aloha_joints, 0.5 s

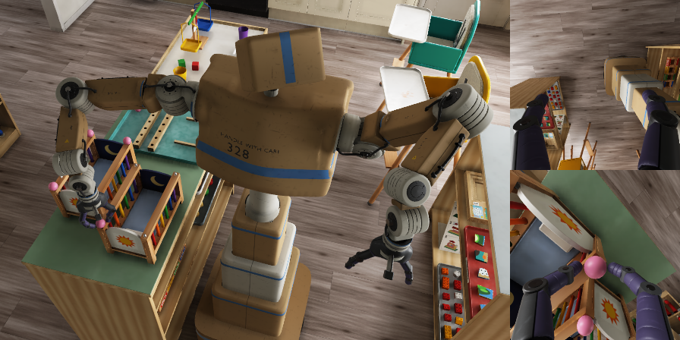R joints 69 82 -97 105 -64 -10 157, 251 -502 187, 0 0 -100, 70 -72 0, 35, tips 0 -26 146, 0 25 147. L joints -18 146 15 120 -47 37 -118, 324 373 455, 0 0 -100, 0 -100 0, 126, tips 0 75 146, 0 -74 147. Torso joints 699. Base. Camera 916 183 1439, -63 -15 -76, -27 96 4
[-0.320, 2.556, 0.260, 2.091, -0.827, 0.645, -2.056, 1.00, 0.000, 0.075, 0.146, 0.000, -0.074, 0.147, 1.200, 1.430, -1.685, 1.841, -1.117, -0.175, 2.747, 0.27, 0.000, -0.026, 0.146, 0.000, 0.025, 0.147, 0.699, 0.000, 0.000, 0.000]

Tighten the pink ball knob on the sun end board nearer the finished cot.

[-0.320, 2.556, 0.260, 2.091, -0.827, 0.645, -2.056, 1.00, 0.000, 0.075, 0.146, 0.000, -0.074, 0.147, 1.191, 1.433, -1.665, 1.848, -1.129, -0.177, 1.680, 0.28, 0.000, -0.027, 0.146, 0.000, 0.026, 0.147, 0.699, 0.000, 0.000, 0.000]
